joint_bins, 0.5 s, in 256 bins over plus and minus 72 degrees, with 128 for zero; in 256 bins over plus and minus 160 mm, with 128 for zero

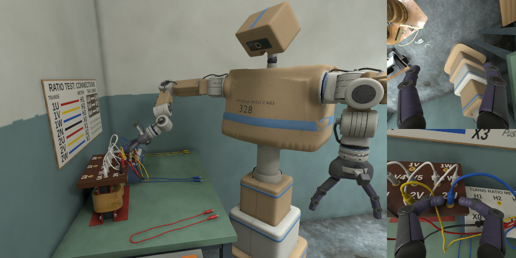R joints 93 78 -124 122 -22 -70 -138, 436 -521 201, 70 -49 -52, -56 -83 3, 25, tips 0 -21 130, 0 21 131. L joints 102 60 -104 142 -83 0 -71, 251 330 182, 0 0 -100, 47 -88 0, 126, tips 0 75 146, 0 -74 147. Torso joints 533. Base. Camera 880 400 531, -69 -69 -23, -70 71 -3

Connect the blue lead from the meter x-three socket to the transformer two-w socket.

128 128 129 127 127 130 128 51 128 128 128 128 128 128 128 128 128 128 128 128 128 255 128 128 128 128 128 128 128 128 128 128
